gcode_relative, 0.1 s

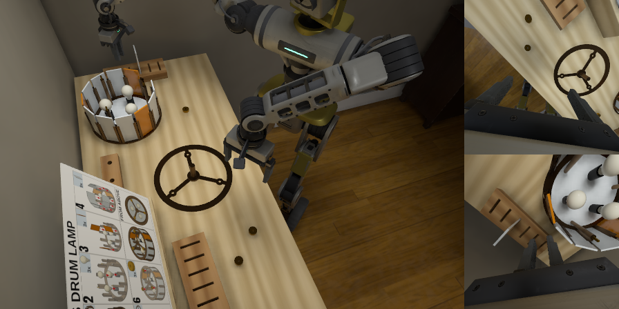R 237 -647 172, 0 0 -100, 93 36 0, 22. L 441 49 247, 0 0 -100, 0 -100 0, 110. Base. Camera 874 256 969, -50 -29 -81, -55 84 4

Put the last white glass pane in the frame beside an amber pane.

T1 G91 G1 X-11.6 Y-1.9 Z-1.4 A-0.2 B-0.1 C-7.5 S21.5
